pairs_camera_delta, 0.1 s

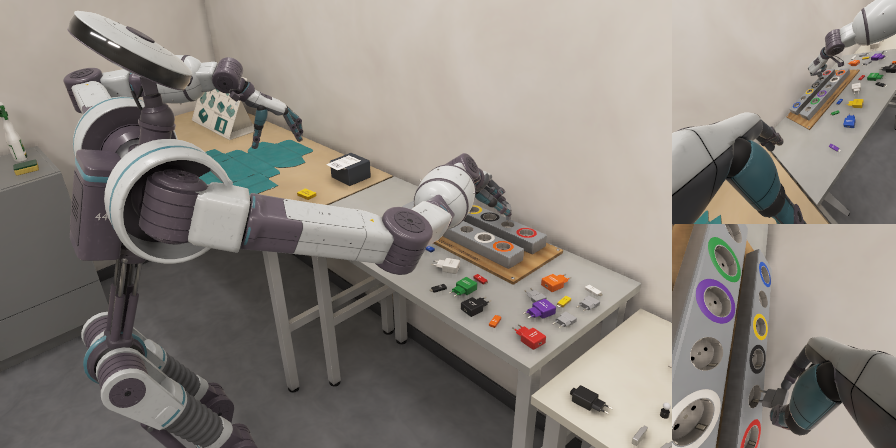R 516 -54 1792, 76 61 22, 14 -49 86, 17, tips 24 32 154, 23 83 155, 9 56 78. L -189 -270 1882, 9 86 50, -96 21 -19, 119, tips 22 14 152, 30 -130 154, 6 -130 154. Base. Camera 1008, -9 -86 -50

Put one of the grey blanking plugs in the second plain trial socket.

R: position x=+0 y=+8 z=+4 rotation rx=-0.5 ry=-0.5 rz=+0.0 grip=-16 thumb thumb_x=+1 thumb_y=+9 thumb_z=-2 index index_x=+1 index_y=-8 index_z=-2 middle middle_x=+0 middle_y=-1 middle_z=+1 | L: position x=+0 y=+0 z=+0
